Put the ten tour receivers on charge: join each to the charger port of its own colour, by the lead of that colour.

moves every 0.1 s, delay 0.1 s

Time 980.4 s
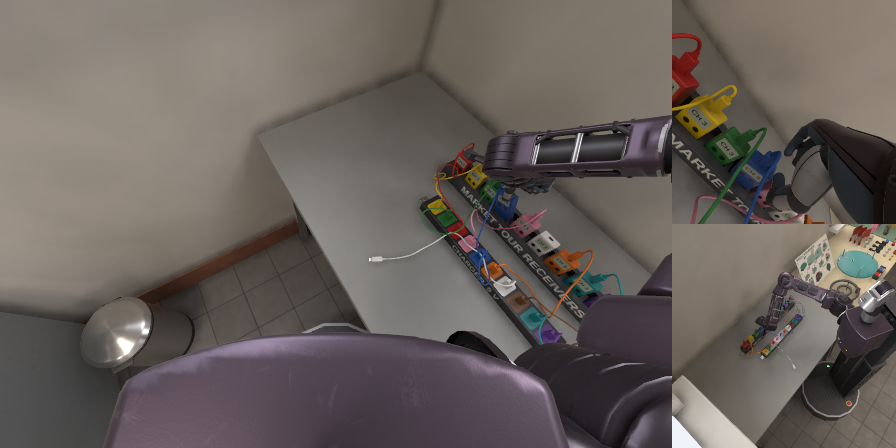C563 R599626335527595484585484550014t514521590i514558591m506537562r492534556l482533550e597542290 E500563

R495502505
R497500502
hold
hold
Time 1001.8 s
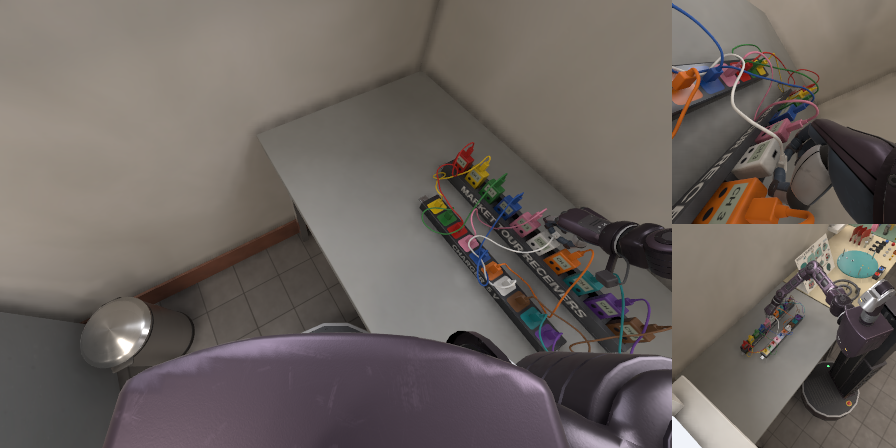C563 R621637314520596517450495587004t515527591i515548591m505537554r491536548l481535544e615552238 E500563

R497501499l501500501
R497500499
R496500499r500500501
R496500498
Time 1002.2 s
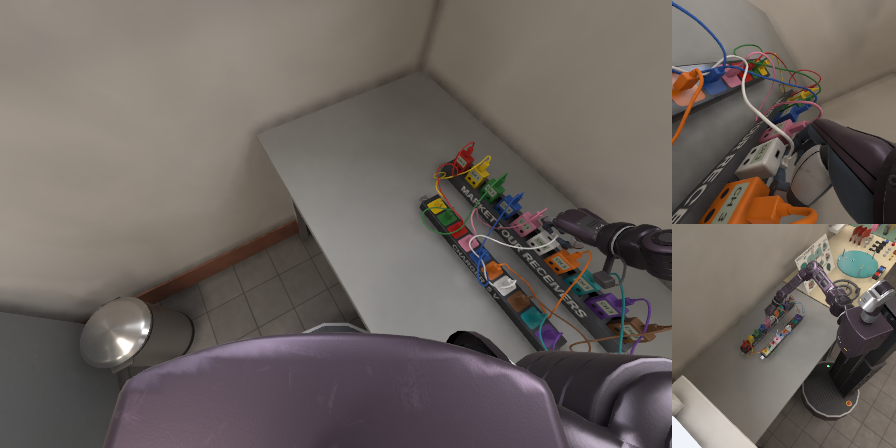C563 R620638314520596517450495587004t515526591i515548591m505537555r491536549l482535545e615553238 E500563

R496500498
hold
hold
R502494501
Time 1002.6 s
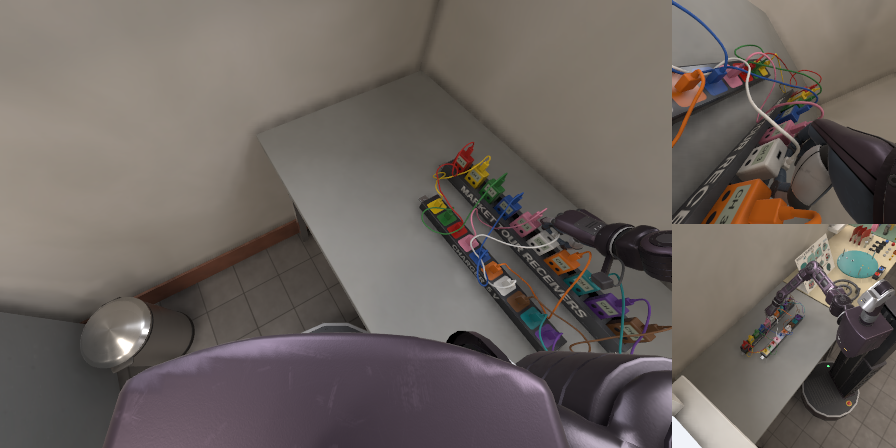C563 R620638313520596518450495587004t514527591i515549591m505537555r491536549l482535545e615553238 E500563

R505488503t502508497i501494497m500500501r500499500l500499500
R505480504499500501500t502513493i502489493
R502477502497500504500t502515492i503487492m500500499r500500499l500500499
R498477499495500509500i502486492r500501498
